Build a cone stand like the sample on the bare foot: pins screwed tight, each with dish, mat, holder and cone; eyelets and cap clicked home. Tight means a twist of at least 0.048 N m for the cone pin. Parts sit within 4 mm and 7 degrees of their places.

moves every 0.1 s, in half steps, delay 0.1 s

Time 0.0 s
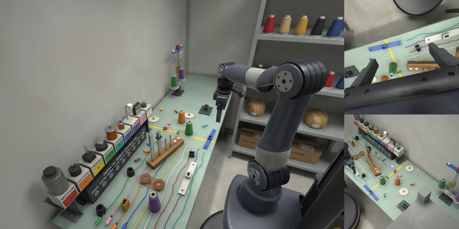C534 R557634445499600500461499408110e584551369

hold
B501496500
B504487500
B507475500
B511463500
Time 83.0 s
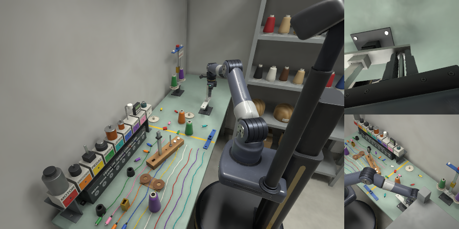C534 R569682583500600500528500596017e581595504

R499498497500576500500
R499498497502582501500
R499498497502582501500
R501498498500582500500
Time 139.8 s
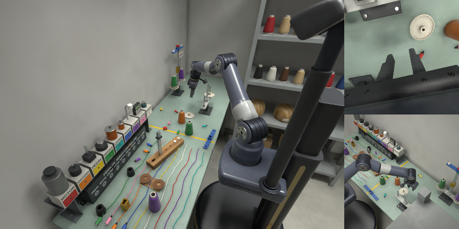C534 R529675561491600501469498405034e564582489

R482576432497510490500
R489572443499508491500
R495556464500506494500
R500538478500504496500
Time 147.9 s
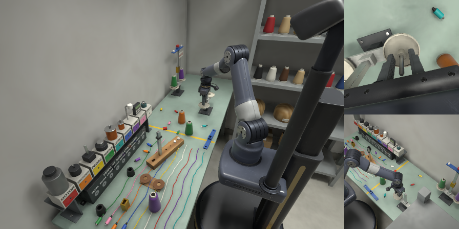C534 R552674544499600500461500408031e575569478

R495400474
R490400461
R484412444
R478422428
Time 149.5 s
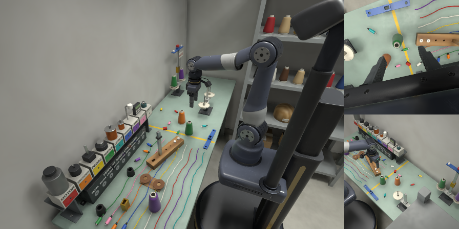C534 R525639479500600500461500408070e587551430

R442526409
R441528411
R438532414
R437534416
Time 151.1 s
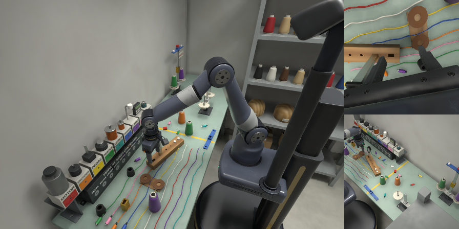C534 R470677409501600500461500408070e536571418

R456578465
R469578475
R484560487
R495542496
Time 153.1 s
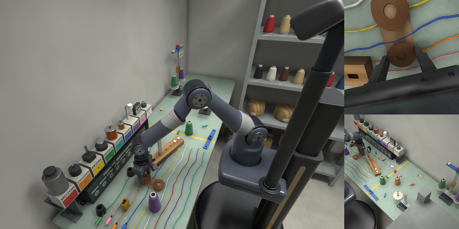C534 R461701402500600500461500408057e522586413

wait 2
R507478503500500500504
R516458509
R538442522
R563440536
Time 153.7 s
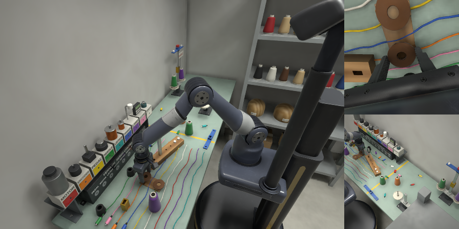C534 R462697403500600500461500408057e525582414

R575440548
R581444555
R582448559
R583450562
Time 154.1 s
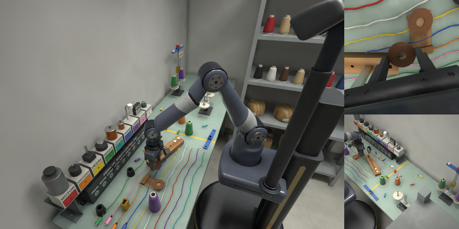C534 R477685412500600499461499408057e539569420

R580452563
R580452567
R577454570
R573458571
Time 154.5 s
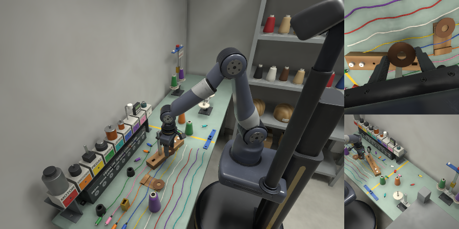C534 R495674426500600499461499408057e557558426

R571458574
R572456577
R570458578
R569460580
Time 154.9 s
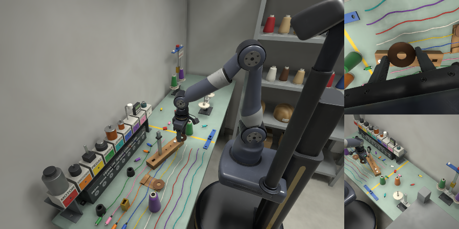C534 R510665442500600499461499408057e574553430

R566460583
R563460584
R560462585
R559462589
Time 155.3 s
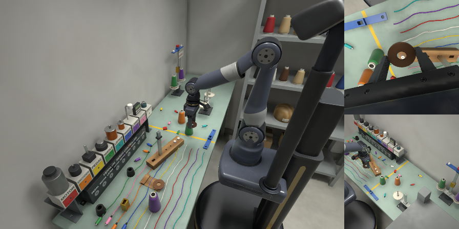C534 R525656459499600499461499408057e588551429

R558464591
R557464593
R554464595
R551466597
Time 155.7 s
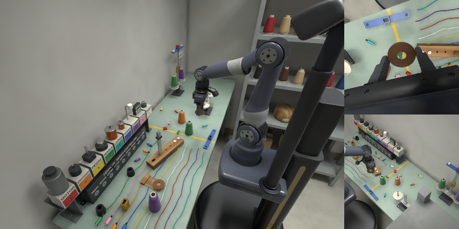C534 R537649478499600499461499408057e592551427

R551468598
R550470600
R545472601
R544474604
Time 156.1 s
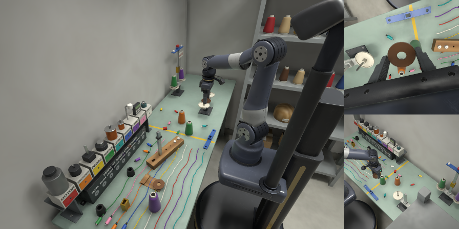C534 R548642498499600499461499408057e589551432

R539476605
R537478606
R537482606
R535486605
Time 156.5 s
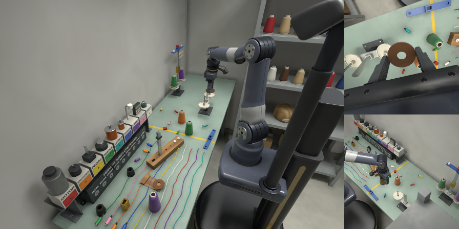C534 R557636521499600499461499408057e585553446

R530488605
R529492609
R524500609
R522506606
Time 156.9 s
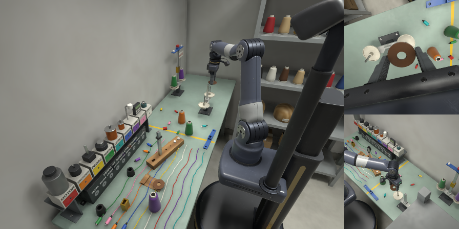C534 R564633544499600499462499408057e583560464

R519516607
R515528606
R510546597
R506562585
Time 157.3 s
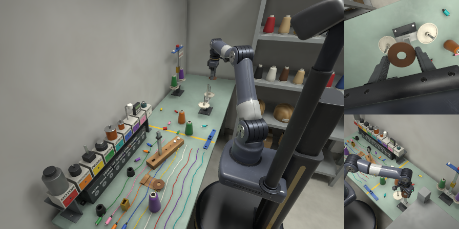C534 R568637568499600499462499408057e582573485

R502574564
R500578541
R501564520
R500542506
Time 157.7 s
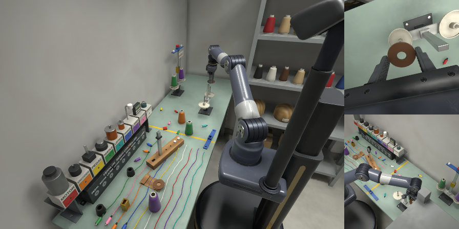C534 R569653582499600499462499408057e581588499

R500518500
hold
hold
hold
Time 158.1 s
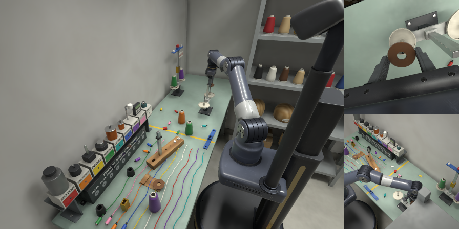C534 R569658583499600500462500408057e581590501

hold
R500498496
R498498495
hold
hold
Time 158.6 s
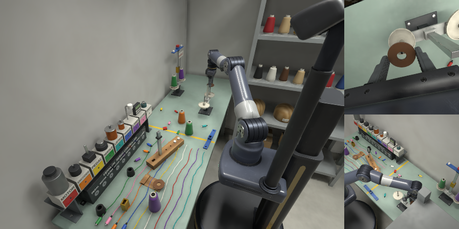C534 R568658583499600500462500408057e581590500

hold
R501530498
R502560496
R501566498
R501552498
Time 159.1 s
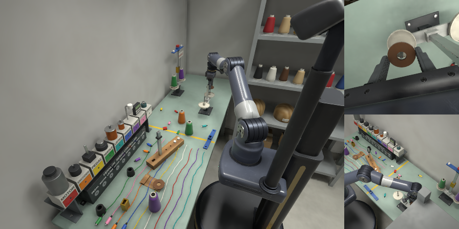C534 R568665583499600500462500408057e581591501

R499530497
R499508497
hold
R501498498
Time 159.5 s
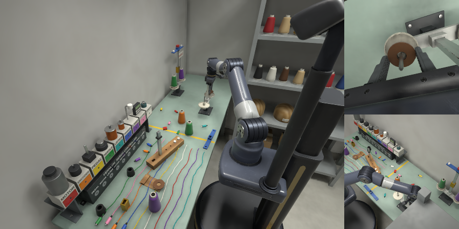C534 R568673583499600500461500408057e581593502

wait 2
R500502500
R500506500
R501508498
R501508498
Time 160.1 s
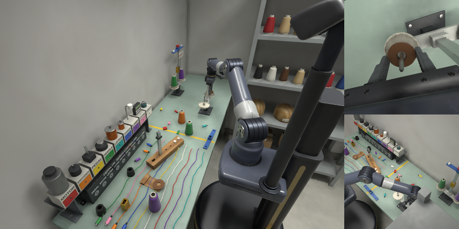C534 R568674583499600500461500408057e581593502

R501510498
R501510498
R499506497
R499506497
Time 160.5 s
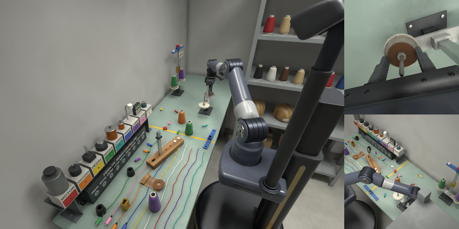C534 R568676583499600500461500408057e581594503

R501506498
R501508498
R501506498
hold
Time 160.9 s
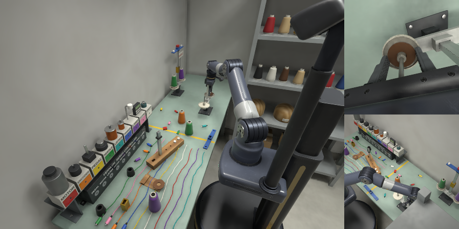C534 R568678583499600500461500408057e581594503

R500500500
hold
hold
R501498498500500500512
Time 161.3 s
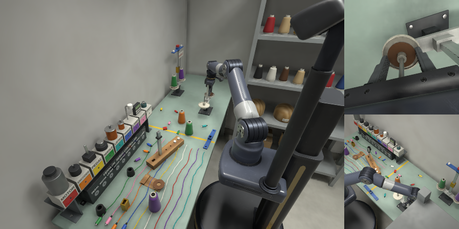C534 R568678583499600500461500408057e581595503

hold
hold
hold
hold
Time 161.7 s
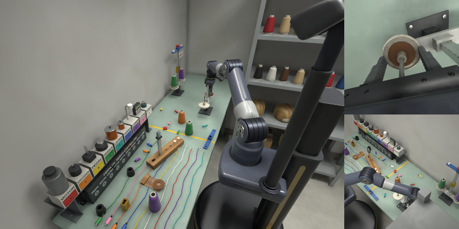C534 R568678583499600500461500408069e581595503

hold
R499478497
R499458497
R501438498
R501428498
R498414495
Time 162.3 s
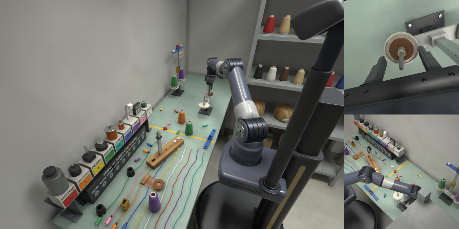C534 R568668583499600500462500408069e581591501

R493404491
R486400481
R477400471
R469404459
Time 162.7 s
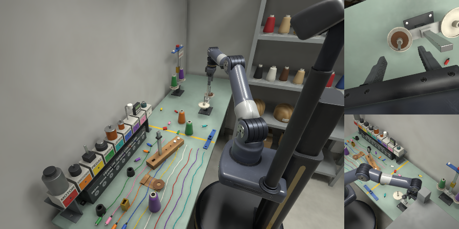C534 R567651581499600500462500408069e581587498

R462412450
R454418438
R451432430
R447442424
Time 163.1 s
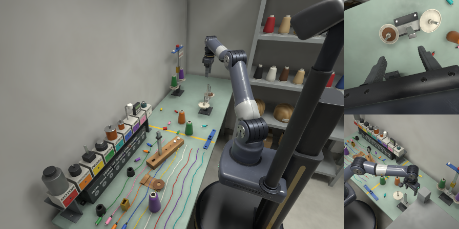C534 R558631571499600500462500408069e578577489

R445450419
R442460414
R443468412
R444478410
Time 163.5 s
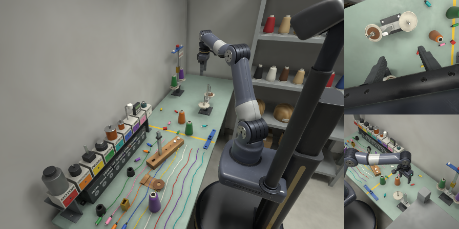C534 R545620551500600500462500408069e575564470

R445486408
R443492406
R445498406
R448504405
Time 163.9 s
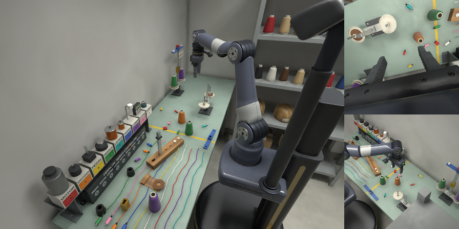C534 R534617533500600500462500408069e574559460

R448508405
R450514406
R452520407
R454524406
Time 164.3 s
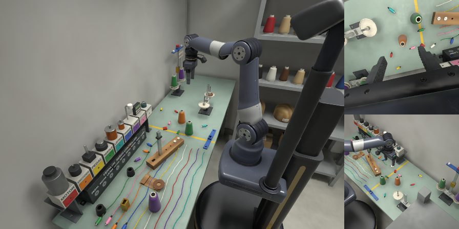C534 R521620510500600500462500408069e576554445

R453526403
R456530406
R457534409
R457536409
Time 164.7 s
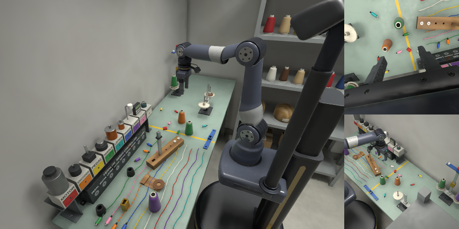C534 R512626492500600500461500408069e577553439

R458540407
R462542409
R464544409
R465546412
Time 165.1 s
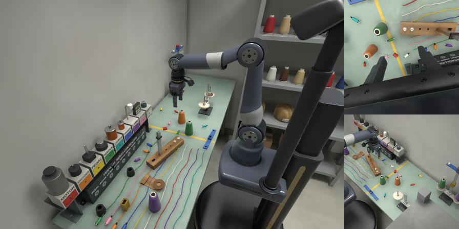C534 R503634471500600500461500408069e575553435

R466550413
R467552411
R467554411
R470556414
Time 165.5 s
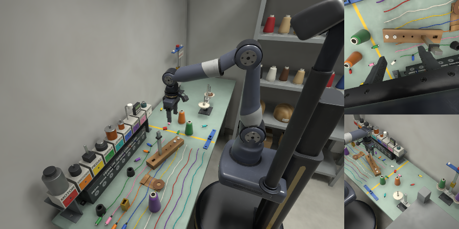C534 R495647449500600500461500408069e568554431

R472558415
R474560416
R475560418
R475564418
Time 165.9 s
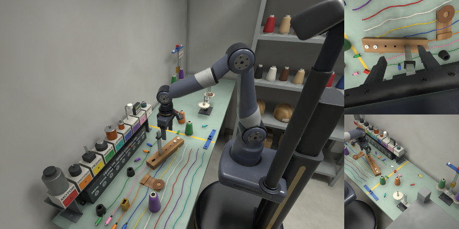C534 R489658433501600500461500408069e561556428

R475566418
R479566420
R481568421
R482570423
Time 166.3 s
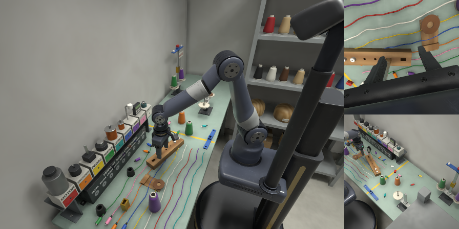C534 R483675413501600500461500408069e546564420

R485570427
R487570432
R489566442
R492550462
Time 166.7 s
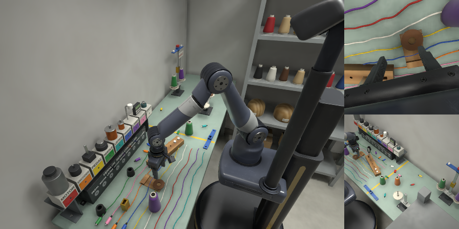C534 R480689399501600500461500408069e538570413

R498534480
R501516492
hold
hold
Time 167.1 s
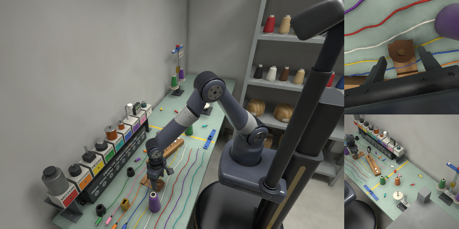C534 R479697393501600500461500408069e533575409

hold
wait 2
R502500505
hold
hold
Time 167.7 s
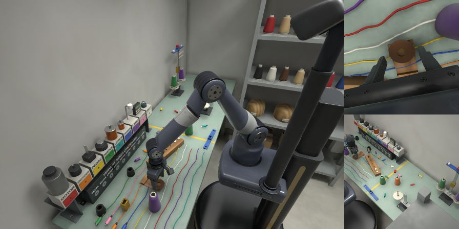C534 R479697393501600499461500408069e533575409

R502498501
hold
R502500501
R502514501
R501528498500500500481
R500522500
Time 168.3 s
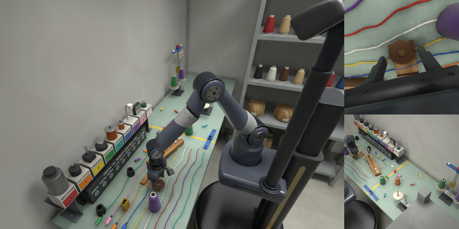C534 R479700393501600500461500408069e532576409

hold
hold
hold
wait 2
R502498501499500502504
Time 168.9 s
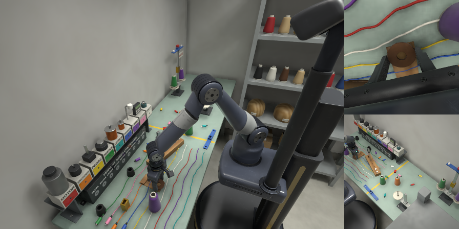C534 R479701393501600500461500408057e530578408

hold
R502498501500500500500
hold
hold
hold
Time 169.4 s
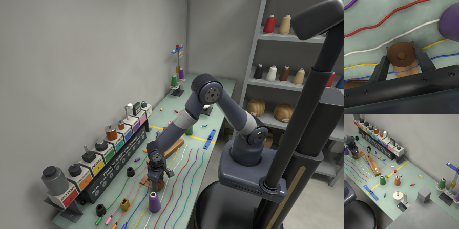C534 R479701393500600499461500408057e530578408

R504478506
R509456515
R522444541
R535444568
R541446584
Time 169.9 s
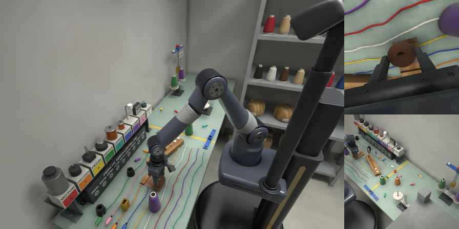C534 R481694397500600499461499408057e536572412

R546452592
R548460595
R548464595
R549466598
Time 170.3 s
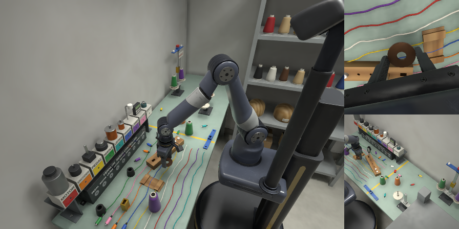C534 R490684416500600499461499408057e547563422

R550466600
R550468600
R551470598
R550472600
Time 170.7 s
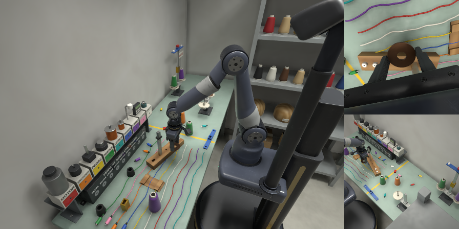C534 R501677437500600499461499408057e559557431

R548474600
R549474598
R548474600
R548476600
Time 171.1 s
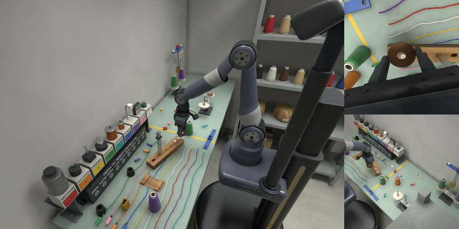C534 R511671458499600499461499408057e569555436

R549476602
R550476600
R547478601
R549480602
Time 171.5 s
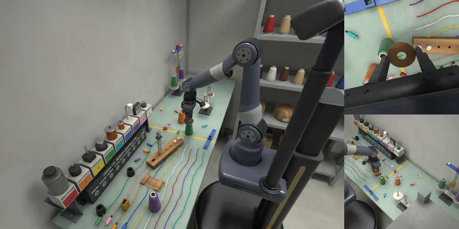C534 R522665480499600499461498408057e574554441

R550480600
R547480601
R547480601
R547482601
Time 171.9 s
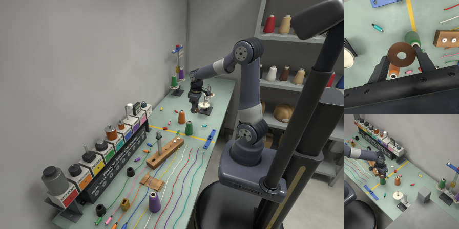C534 R533661504499600499461499408057e576555450

R549484602
R549486602
R550488600
R548492595
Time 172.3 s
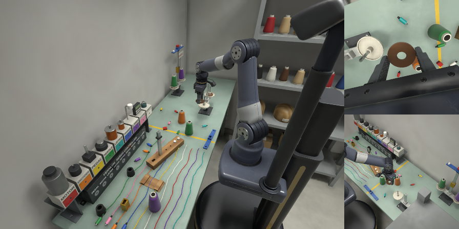C534 R543657524499600499461499408057e576558458

R542498586
R531506562
R518512535
R508508516503500499500
